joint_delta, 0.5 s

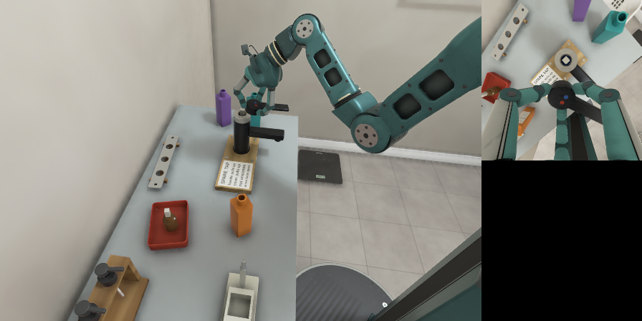R joints 8 16 109 37 -88 129, 532 11 243, 22 4 -98, -62 -77 -17, 38, tips 0 -28 151, 24 14 152, -23 13 151. Torso joints 820. Base. Camera 90 520 713, 48 -50 -72, -71 -70 1

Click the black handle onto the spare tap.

R461540475362594627485t500531483i462476471m536479474
